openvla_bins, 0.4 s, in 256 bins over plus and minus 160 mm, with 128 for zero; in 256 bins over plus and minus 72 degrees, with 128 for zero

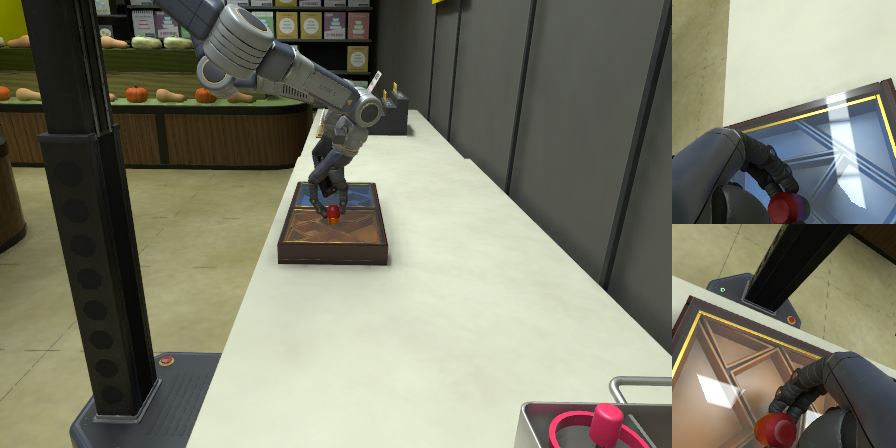R -6 -31 1088, 24 93 27, -92 12 38, 23, tips 15 28 124, 24 66 125, 6 65 125, -10 40 60, -21 40 54. L 2 -115 1299, 9 99 13, 39 8 -92, 22, tips 16 -28 125, 23 -64 125, 5 -66 125, -10 -40 61, -21 -40 55. Base. Camera 445, 1 -93 -36

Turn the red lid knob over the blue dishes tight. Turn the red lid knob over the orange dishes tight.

129 128 127 127 210 160 21 128 128 128 128 128 128 128 128 128 128 129 127 127 128 126 128 129 127 127 209 159 18 129 122 125 128 130 127 128 130 126 128 127 126 128 127 126 128 128 128
